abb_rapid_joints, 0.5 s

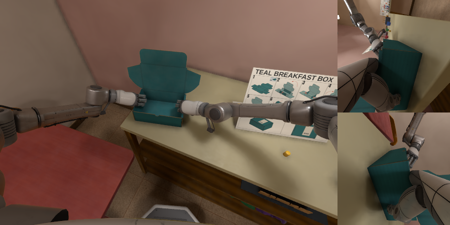R joints 59 44 -94 83 -78 -8 105, 650 -38 31, 68 14 -72, -1 98 19, 4, tips 17 42 132, 25 61 134, 6 63 134, -12 65 131. L joints 43 55 -76 77 -11 29 15, 676 201 42, 66 -33 -68, 28 94 -18, 13, tips 17 -38 132, 25 -68 135, 6 -66 134, -11 -65 131. Torso joints 772. Base. Head 4 52. Camera 124 6 664, 61 4 -79, 7 -100 0
T_ROB_R: MoveAbsJ [59.2,44.1,-93.7,82.9,-78.0,-8.2,105.1], vmax, fine, tool0;
T_ROB_R: g_MoveTo 3.9;
T_ROB_R: Set_thumb [17.3,41.8,132.3];
T_ROB_R: Set_index [24.9,61.1,134.3];
T_ROB_R: Set_middle [6.0,62.7,134.5];
T_ROB_R: Set_ring [-11.7,64.9,130.6];
T_ROB_L: MoveAbsJ [43.3,55.2,-76.1,77.2,-10.8,29.3,14.6], vmax, fine, tool0;
T_ROB_L: g_MoveTo 13.4;
T_ROB_L: Set_thumb [16.6,-37.8,132.3];
T_ROB_L: Set_index [25.4,-68.5,134.9];
T_ROB_L: Set_middle [5.9,-66.3,133.9];
T_ROB_L: Set_ring [-11.4,-64.6,131.5];
Set_torso [772.0];
Set_base [0.0,0.0,0.0];
Set_head [4.0,52.1];

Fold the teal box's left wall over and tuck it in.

T_ROB_R: MoveAbsJ [57.0,43.2,-91.6,81.2,-83.8,-7.4,107.6], vmax, fine, tool0;
T_ROB_R: g_MoveTo 0.2;
T_ROB_R: Set_thumb [19.4,63.4,123.0];
T_ROB_R: Set_index [22.9,48.8,129.4];
T_ROB_R: Set_middle [6.5,56.0,132.2];
T_ROB_R: Set_ring [-11.5,63.1,130.0];
T_ROB_L: MoveAbsJ [42.9,53.3,-76.3,73.9,-10.2,30.4,13.9], vmax, fine, tool0;
T_ROB_L: g_MoveTo 0.3;
T_ROB_L: Set_thumb [18.8,-60.8,124.2];
T_ROB_L: Set_index [23.4,-52.2,130.1];
T_ROB_L: Set_middle [5.9,-59.8,131.7];
T_ROB_L: Set_ring [-11.4,-64.1,131.4];
Set_torso [770.2];
Set_base [0.0,-0.2,0.0];
